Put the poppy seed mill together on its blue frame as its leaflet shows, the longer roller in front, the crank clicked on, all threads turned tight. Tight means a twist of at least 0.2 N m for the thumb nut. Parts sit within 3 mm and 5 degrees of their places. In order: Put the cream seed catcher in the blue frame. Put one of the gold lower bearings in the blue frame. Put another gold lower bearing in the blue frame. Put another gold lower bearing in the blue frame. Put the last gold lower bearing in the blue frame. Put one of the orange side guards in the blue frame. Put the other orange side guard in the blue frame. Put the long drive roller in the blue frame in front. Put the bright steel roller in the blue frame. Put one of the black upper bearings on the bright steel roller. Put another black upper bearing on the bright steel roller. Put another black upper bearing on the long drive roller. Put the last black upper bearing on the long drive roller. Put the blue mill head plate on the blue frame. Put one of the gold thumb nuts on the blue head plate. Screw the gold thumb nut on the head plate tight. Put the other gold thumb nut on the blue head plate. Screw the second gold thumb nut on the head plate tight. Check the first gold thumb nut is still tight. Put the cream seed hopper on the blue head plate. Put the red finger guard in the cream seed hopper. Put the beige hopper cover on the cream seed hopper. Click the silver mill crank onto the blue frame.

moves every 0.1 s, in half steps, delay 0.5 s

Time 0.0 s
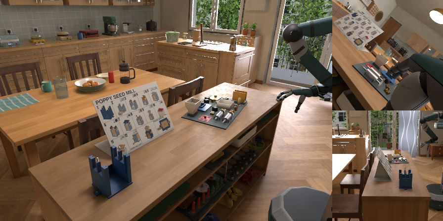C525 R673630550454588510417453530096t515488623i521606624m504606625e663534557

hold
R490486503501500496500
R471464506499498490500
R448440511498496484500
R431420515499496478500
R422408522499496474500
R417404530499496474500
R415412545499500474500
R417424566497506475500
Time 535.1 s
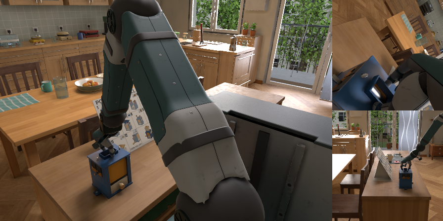C525 R446630434517597518426500568019t515522623i516568624m506543571e487508361

R500476498t501499500
R500458500t500504500
R500446500t500505500
R500446500t500505500
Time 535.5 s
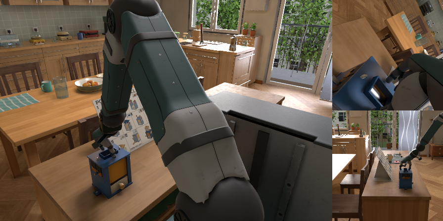C525 R445629434517597519426500568039t514511625i515584625m506544575e487508361

R500454500
R500470500
R500486502
hold
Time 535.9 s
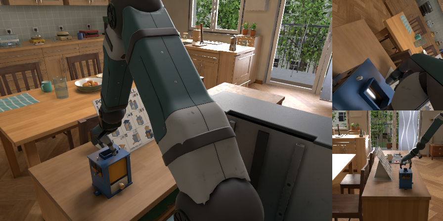C525 R445624434517597519426500568039t515508625i515581625m506544575e488505358

hold
hold
R483494522497506504500t500504500i500495500
R465488550493512509500
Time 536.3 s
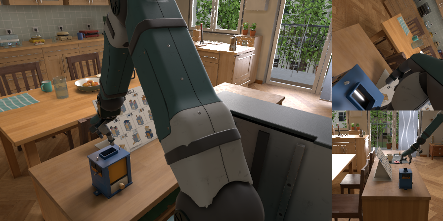C525 R445615434516597519426499568034t515513625i515581625m506544575e490500354

R446484576488520513500i500496500
R433478592488524515500t500503499i501495499m500500499
R431476596488524517500t501513498i502486498m500500497
R436478590490524517500t500504500i500496500m500500499
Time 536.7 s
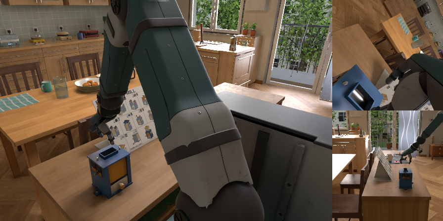C525 R445614434517597519426500568034t515513625i515581625m506544575e490500354

R450482572492520513500t500498501i500505501m500500501
R465488550495514509500i499508501
R481494526
R493498507500502502500
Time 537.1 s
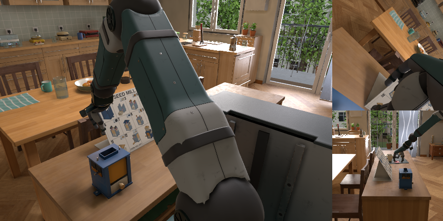C525 R434611449510599509436499577027t515517624i515575625m506544574e486509361

R500498500
hold
hold
hold
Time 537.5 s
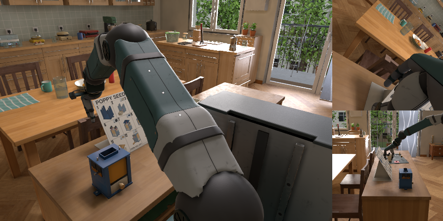C525 R423607465502600501449500586024t515520625i516574625m506544574e481523370

hold
B496500500
B491500500
B486500500
B481500500
B477500500
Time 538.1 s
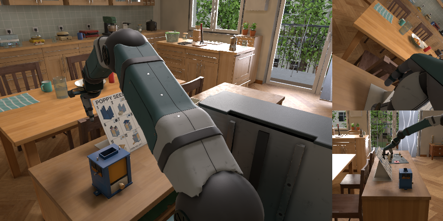C525 R422607466501600500449500586026t515519625i515575625m506544574e480524370

B472500500
B468500500
B463500500
B459500500
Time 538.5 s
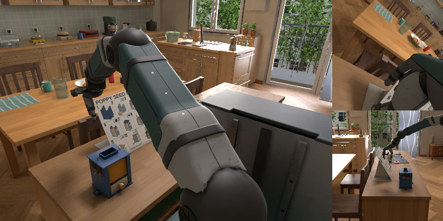C525 R424607468501600500449500586026t515519625i515575625m506544574e483524373

B455500501
B452500501
B448500500
B445500500
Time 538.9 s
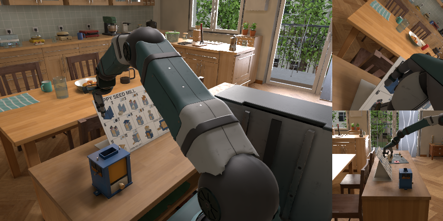C525 R432607477501600500449500586026t515519625i515575625m506544574e491524382

B442500500
B439500501
B436500501
B434500501
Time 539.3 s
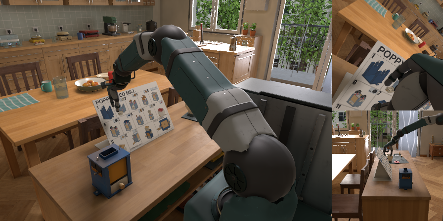C525 R446607491501600500449500586026t515519625i515575625m506544574e504524396

B432500500
B430500500
B428500500
B427500501
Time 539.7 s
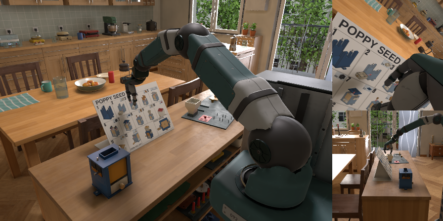C525 R463607510501600500449500586026t515519625i515575625m506544574e521524415

B427500501
R500500500 B427500501
B426500500
B426500500
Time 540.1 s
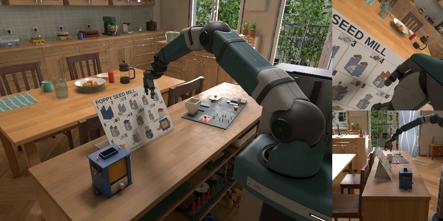C525 R483607532501600500449500586026t515519625i515575625m506544574e542524437

B427500500
B427500501
B428500501
B430500501
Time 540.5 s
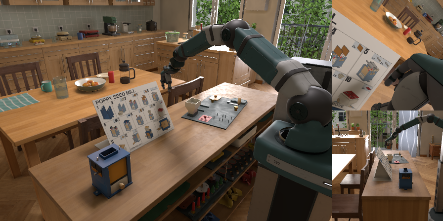C525 R505607555501600500449500586026t515519625i515575625m506544574e564524460

B432500500
B433500500
B435500500
B438500501
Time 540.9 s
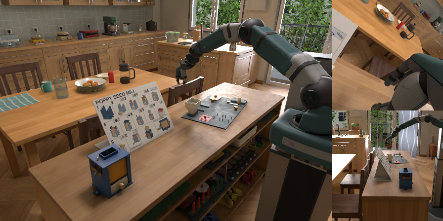C525 R526607579501600500449500586026t515519625i515575625m506544574e586524484

B441500501
B444500501
B447500500
B450500500
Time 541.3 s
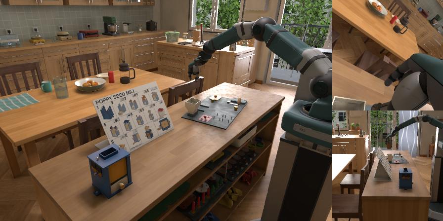C525 R547607602501600500449500586026t515519625i515575625m506544574e606524507

B454500500
B459500500
B462500500
B466500501
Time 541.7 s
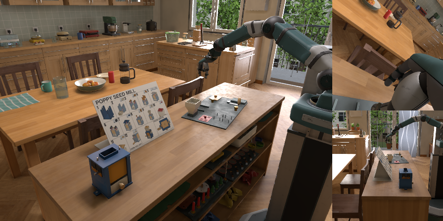C525 R564607621501600500449500586026t515519625i515575625m506544574e624524526

B471500501
B476500500
B480500500
B485500500
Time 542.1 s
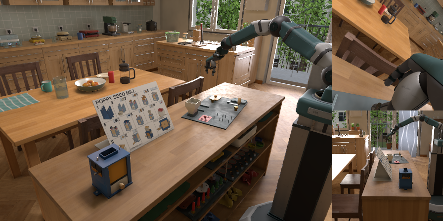C525 R578607636501600500449500586026t515519625i515575625m506544574e638524541

B490500500
B494500500
hold
hold
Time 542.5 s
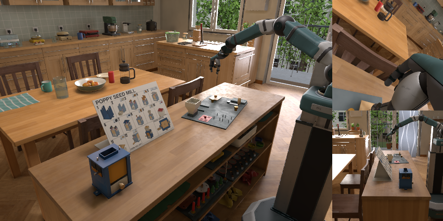C525 R587607646501600500448500586026t515519625i515575625m506544574e646524551

hold
R500528500
R500560500
R500590502
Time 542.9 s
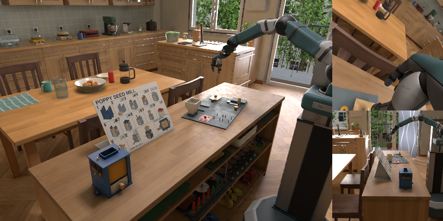C525 R590607649501600500448500586026t515519625i515575625m506544574e650524555

R498610502
R500616502
R500610500
R500586500502498500500
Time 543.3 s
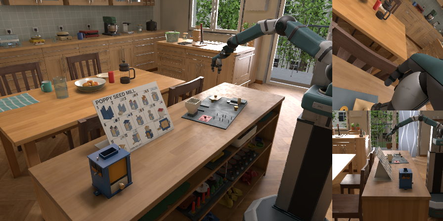C525 R590609649501600500448500586026t515519625i515575625m506544574e649525555

R500560500
R500530500
R502510498500500500500
hold
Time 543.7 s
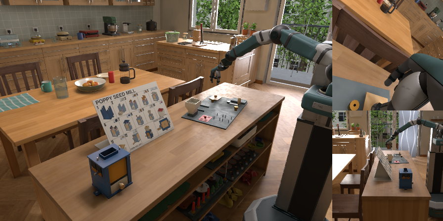C525 R590632650501600500448501586026t515519625i515575625m506544574e647538560

R500498500
R498504500
R496524497
R492544497
